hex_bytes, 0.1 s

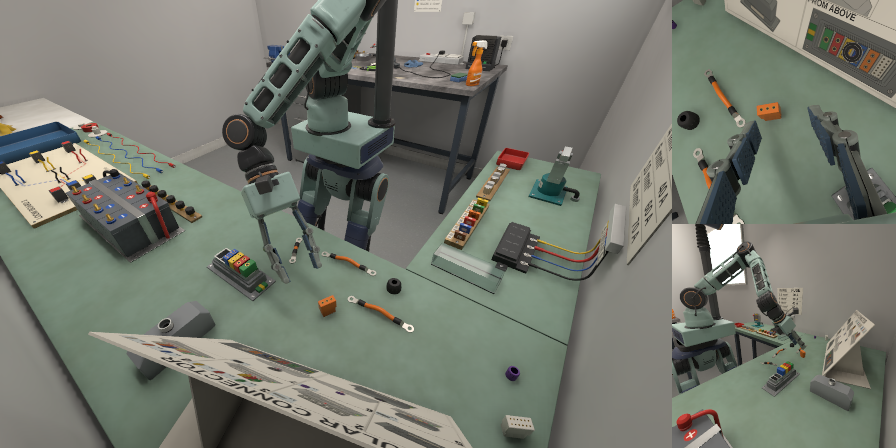R -94 446 427, 33 79 -52, -85 1 -53, 59. Base. Camera 1406, -3 62 78, 100 4 0

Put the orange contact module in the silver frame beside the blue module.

86E79F86A7DC7FF836926800800800
